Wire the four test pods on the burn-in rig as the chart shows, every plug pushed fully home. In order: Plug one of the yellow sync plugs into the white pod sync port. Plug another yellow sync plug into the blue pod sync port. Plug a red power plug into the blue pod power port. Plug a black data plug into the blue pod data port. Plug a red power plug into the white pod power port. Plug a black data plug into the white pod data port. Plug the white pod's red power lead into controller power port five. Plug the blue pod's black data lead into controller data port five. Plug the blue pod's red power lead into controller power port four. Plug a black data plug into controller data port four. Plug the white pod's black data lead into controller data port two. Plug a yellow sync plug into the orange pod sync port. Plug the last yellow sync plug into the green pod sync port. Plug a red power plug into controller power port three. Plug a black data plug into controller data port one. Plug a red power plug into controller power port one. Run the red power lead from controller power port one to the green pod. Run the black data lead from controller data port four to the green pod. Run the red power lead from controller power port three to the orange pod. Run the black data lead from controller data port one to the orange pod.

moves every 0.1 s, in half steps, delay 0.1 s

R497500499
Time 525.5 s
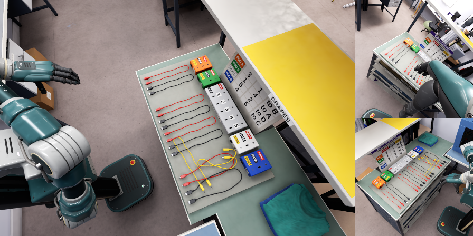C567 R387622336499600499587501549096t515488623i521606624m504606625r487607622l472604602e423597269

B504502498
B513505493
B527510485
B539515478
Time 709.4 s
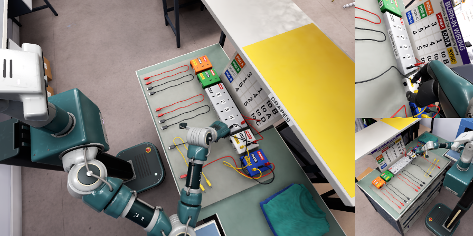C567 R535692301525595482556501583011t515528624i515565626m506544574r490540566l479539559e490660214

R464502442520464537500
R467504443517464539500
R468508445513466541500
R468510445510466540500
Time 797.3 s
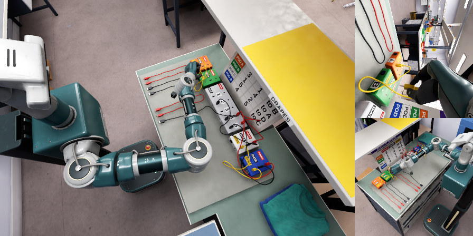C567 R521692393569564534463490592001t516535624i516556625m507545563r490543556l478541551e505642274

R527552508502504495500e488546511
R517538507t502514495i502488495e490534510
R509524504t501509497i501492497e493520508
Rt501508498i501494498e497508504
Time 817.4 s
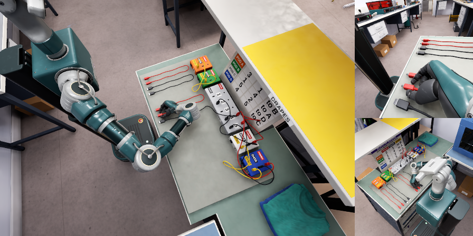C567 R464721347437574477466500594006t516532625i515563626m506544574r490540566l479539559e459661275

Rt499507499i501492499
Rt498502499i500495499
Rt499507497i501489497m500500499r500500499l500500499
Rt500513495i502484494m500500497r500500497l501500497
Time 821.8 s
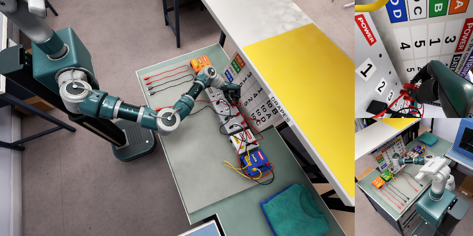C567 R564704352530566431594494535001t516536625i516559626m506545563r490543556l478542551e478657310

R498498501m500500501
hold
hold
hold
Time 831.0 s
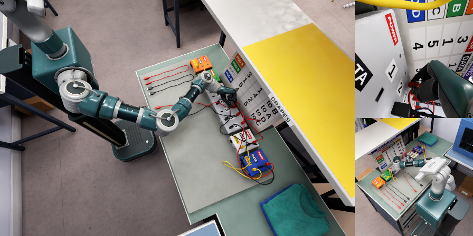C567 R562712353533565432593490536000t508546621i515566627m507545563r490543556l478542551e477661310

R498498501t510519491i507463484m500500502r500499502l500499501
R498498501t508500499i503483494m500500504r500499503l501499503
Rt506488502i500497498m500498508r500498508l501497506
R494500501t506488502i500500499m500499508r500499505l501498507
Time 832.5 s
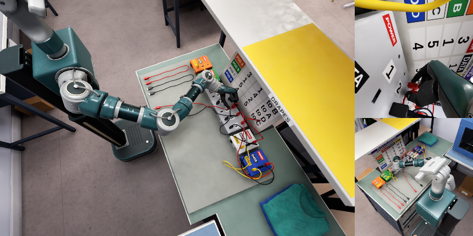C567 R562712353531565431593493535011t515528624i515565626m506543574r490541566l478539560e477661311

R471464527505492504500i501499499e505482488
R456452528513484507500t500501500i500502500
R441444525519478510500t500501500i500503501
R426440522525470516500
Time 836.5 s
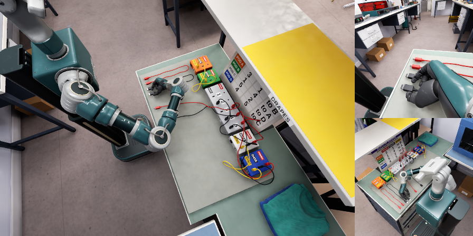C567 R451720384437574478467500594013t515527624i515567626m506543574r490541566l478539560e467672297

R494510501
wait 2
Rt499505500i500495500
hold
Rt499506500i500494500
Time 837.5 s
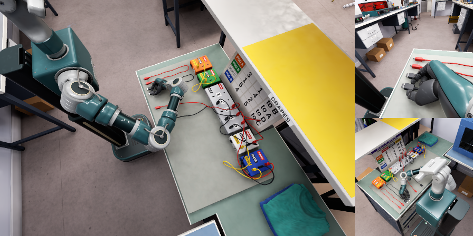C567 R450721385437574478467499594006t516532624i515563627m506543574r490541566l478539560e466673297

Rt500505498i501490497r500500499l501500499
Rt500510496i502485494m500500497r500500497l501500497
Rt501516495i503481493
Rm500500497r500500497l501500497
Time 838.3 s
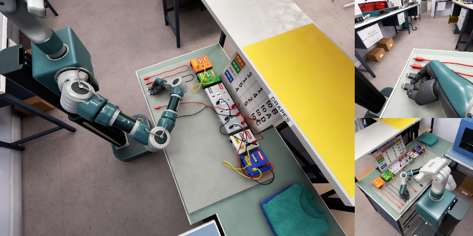C567 R450721384437574478467499594003t516534624i516560626m507544568r490541560l479540554e466673297

R496502497m500500497r500501497l500500498
R498496496
R500482496500502496500m500500497r500501498l500501499
R505464497500508491500t501512496i503485495l500501499
R513448500502516483500t500508498i501491497m500501498r499501499
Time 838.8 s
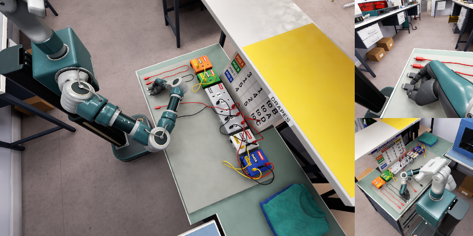C567 R450720384437575478467500594003t516533624i516560626m507544565r490541557l479540552e466672295

R523440496505524477500t500507498i501492497l500501499e499452448
R529436495506530469500l500501500
R535436492504534466500i501492498m500500501
R543440495503536464500
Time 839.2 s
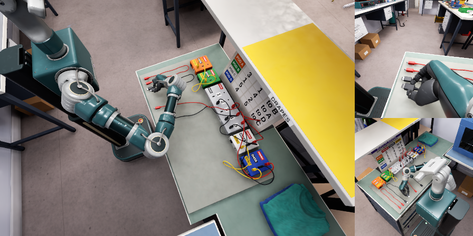C567 R455709383448585490482501598005t515532624i516560626m507545563r490542556l478541551e466663286

R552448495500536463500
R559458495498536462500
R566464496493538463500
R571468496492538464500
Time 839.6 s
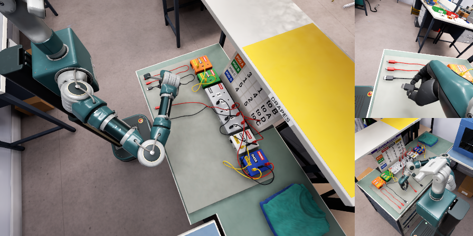C567 R467699382470596501509502600005t515533624i515560626m507545564r490542557l478541552e464654278

R569470497492536464500t501508498i501491497r500500501
R569472497492536464500t502510498i502489497r500501500
R571472496491536462500t502511497i502488496m500500499
R573478496487536464500t501513496i502487496
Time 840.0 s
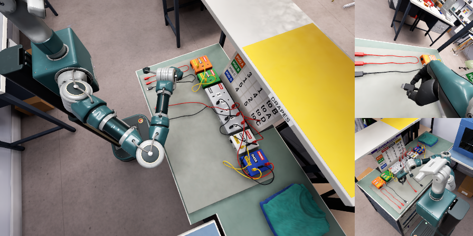C567 R483693381496600499535502594005t516533624i516560626m507545564r490542557l478542552e465650277

R579486498482536467500t501515495i502485495r500500499l500500499
R584494500478538469500t501516494i503484494
R587500500475538470500
R589504499473538471500e536498569
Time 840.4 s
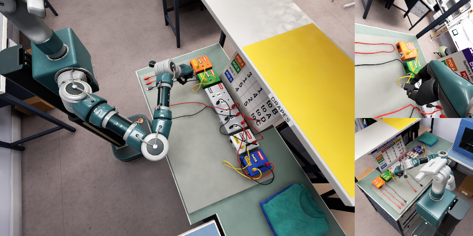C567 R501689380518597486558501581004t516533624i516560626m507545563r490543556l478542551e470650285

R590506499471536472500t502515495e534496570
R590508499471536472500e530498572
R589510499472536474500
R580516497473536476500
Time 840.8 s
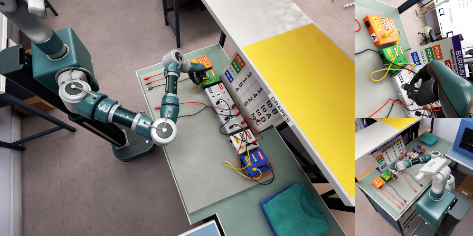C567 R521690379529588462578501563004t516533624i516559626m507545563r490543556l478541551e477650299

R568528490472532479500
R551540486474528482500
R532550480479524486500
R519554481484518491500
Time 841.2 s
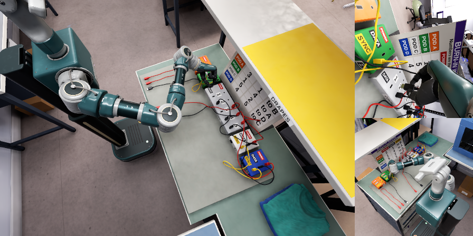C567 R536694376531574440590498543004t516533624i516559626m507545563r490543556l478541551e480652313

R508548482488510495500t502513496i501487495
R503534489494504497500t500508498i501490497
R501520493t500506499i501491498
R499510498r500500501l501500501
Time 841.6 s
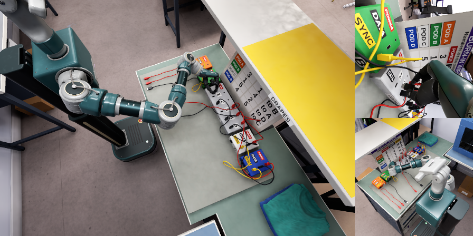C567 R539703372528567432594497535004t516533624i516560626m507545563r490543556l478541551e480656317

Rt500508498i501491497m500500501
Ri501491497
hold
hold
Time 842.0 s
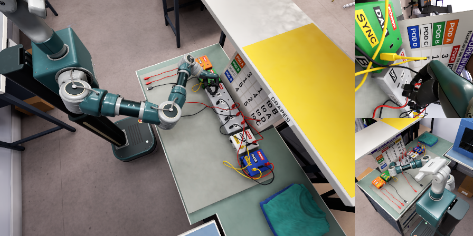C567 R539705372528567432593496535005t515531625i516559626m507545564r490543557l478541552e479657317

R498504501497504499500e502496512
R499510503495506498500
R500512504494504497500
R499512503
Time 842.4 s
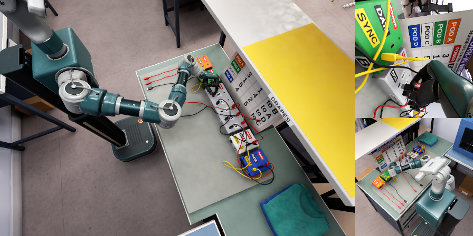C567 R539706372527566430594497533005t515531625i516559626m507545564r490543557l478541552e480656319

R499510498
R497506499
R496504502498500501500
hold
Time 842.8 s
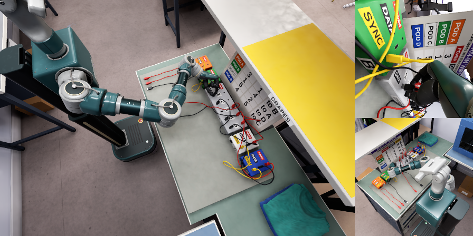C567 R539708372528565429594496533005t514532624i516559626m507545564r490543557l478541552e479657320

Rt502511498i502489497
Rt502512497i502488496
Rt503516495i503484494
R497502499t503523491i504476490
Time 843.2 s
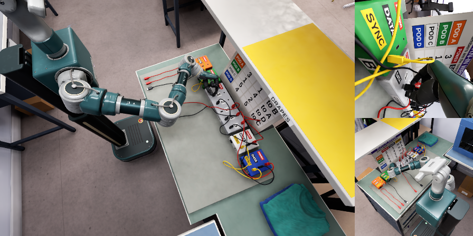C567 R539708372527564428594497533005t514532625i516559626m507545564r490543557l478541552e480657320

R496506497500502500500t504528489i505472487m500500499r500500499
R496508497500504500500i504471487l500500499
R494512497500504500500
R494512497t505527489
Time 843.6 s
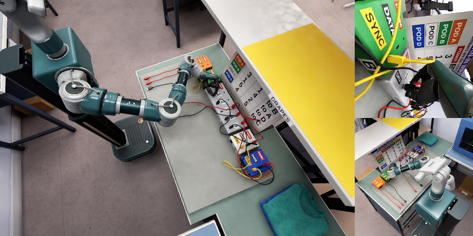C567 R539708372527564428595496532003t513534624i516559626m507545563r490543556l478541551e479658321

R493514495
R494512494499502503500
R494512494
hold
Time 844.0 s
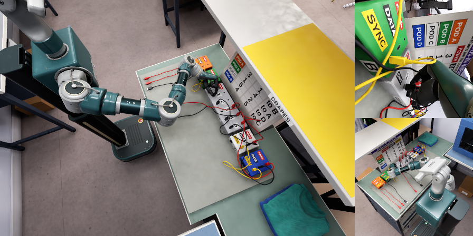C567 R539709372526564428595496531002t512535624i516560627m507545563r490543556l478541551e479658321

R494510497
Rt507530487i507465483
R493510495t507533484i507462479
R490510494t508534484i508461479
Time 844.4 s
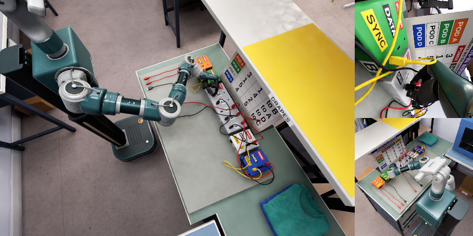C567 R539709372526564428595496531002t512535624i515560627m507545563r490543556l478541551e479658321

R490512494t508534483
R489512492
hold
hold
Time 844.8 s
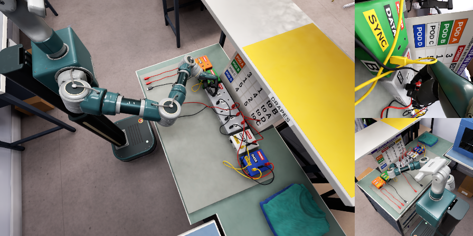C567 R538709372526564428595496531001t512536623i515561627m507545563r490543556l478541551e479659321

hold
R492512493
R492514493
R489516492
R489518492
R490518490
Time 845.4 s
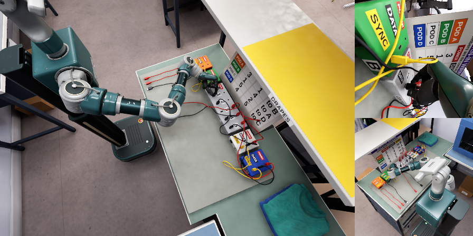C567 R538710372527564428595495531001t512537623i515562627m507545563r490543556l478541551e479659321

R491516491
hold
hold
hold
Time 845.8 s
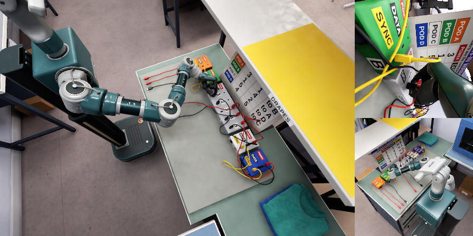C567 R538711372526564428595496531001t512538623i515563627m507545563r490543556l478541551e479659320

R492510493
R492512493499500503500
hold
R492514493499500503500
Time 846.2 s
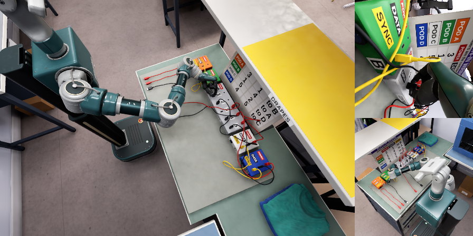C567 R538711372527564428595495531001t512538623i515563627m507545563r490543556l478541551e479659320

hold
hold
hold
R496504497t507528487i508460481l500500501
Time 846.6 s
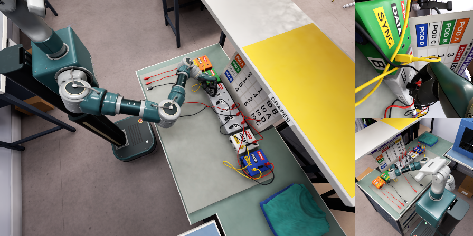C567 R538711372527565429595495532000t511539622i515563627m507545563r490543556l478541551e479660320

R498498501t506516495i505473490m500498503r500499502l501499503
R498498501t504497501i501495497m499499507r500498507l501498507
R496498500498500501500t503491501i500503498r500498508l500499505
R496500500t503491501m500500504r500499506l500499502
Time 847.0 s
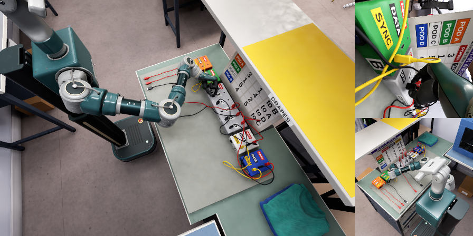C567 R538711372526565428595496531003t513535624i515563626m506543568r490541561l479540556e479659320

Rt502492501i500502499m500500502r500499503l500500502
Rt500498500m500500502r500500502
Rm500500502
Rm500500502l501500501
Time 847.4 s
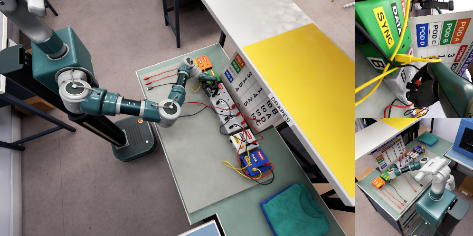C567 R538711372526564428595497532012t515527624i515566625m506543571r490540566l478540558e479659321

Ri500499500m500500502
Rm500500502
hold
R496498502
R497494506i500498500
R493488513
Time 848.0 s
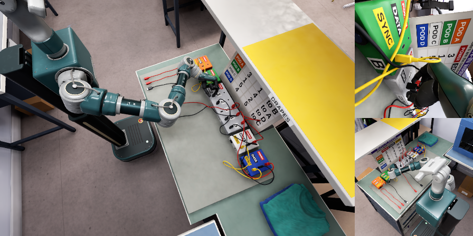C567 R538711372526564428595497532012t515528624i515566625m507543574r490540566l479539559e479659321

R486476521503498501500
R476468527506494503500
R463456529513486507500i500501500e506480481
R451450527516478509500e505476463
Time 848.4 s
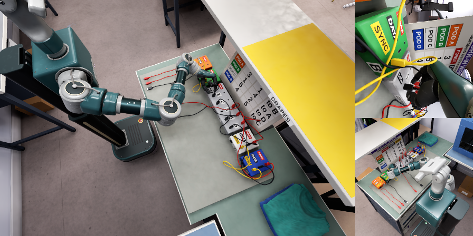C567 R535707376527566430594497533011t515528624i515565625m507543574r490540566l479539559e479658322

R440444524524470514500
R434446520530464518500
R430450518531462519500
R430462518529462523500
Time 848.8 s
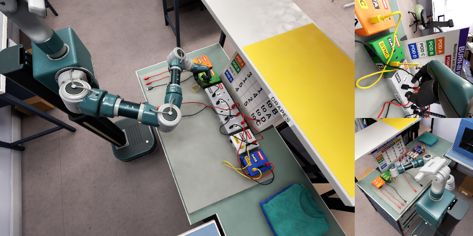C567 R525697381532579448586498551011t515528624i515566625m507543574r490540566l479539559e479654311

R431476519526462527500
R432488521525462530500
R432496521525462530500
R432498521523462530500e481496453
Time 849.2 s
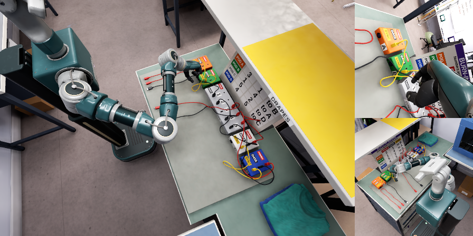C567 R511692386528592473569500572011t515528624i515566625m507543574r490540566l479539559e476653298

R432500521523462533500
R435502522521462534500
R435508522519462535500
R436510524515462535500
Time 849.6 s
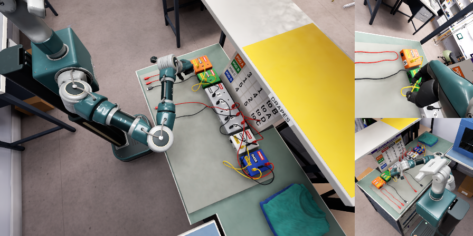C567 R497692391511599493547501588011t515528624i515566625m507543574r490540566l479539559e473652290

R436514524511464537500
R437516527509464538500
R436520526508462539500
R436520526508462539500
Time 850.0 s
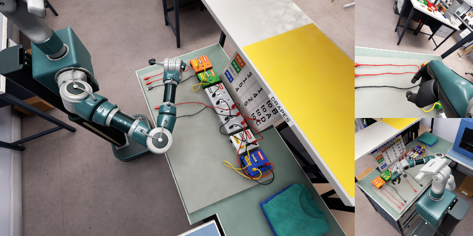C567 R483695396485599501523502597011t515528624i515566625m507543574r490540566l479539559e472655291

R437526527505462538500
R439534526500464538500
R437542527498464538500
R439550526494466535500
